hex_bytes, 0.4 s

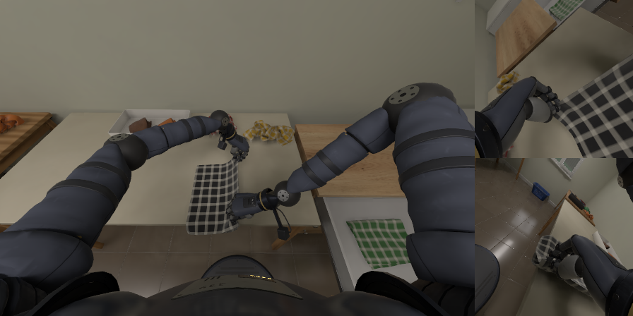R 0 586 182, -20 98 0, -98 -20 -1, 0, tips 14 49 121, 24 56 126, 3 57 125, -13 51 122, -27 53 109. L -2 586 455, -20 98 0, -98 -20 0, 0, tips 18 -45 122, 22 -57 126, 3 -55 125, -13 -50 121, -28 -51 109. Base. Head 0 52. Camera 1471, 0 79 62, 100 0 0

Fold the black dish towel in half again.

80A6698CE800800800FFF8008008008008008008008008008008008008008008008006678D7800800800FEE800800800800800800800800800800800800800800800800800800800800
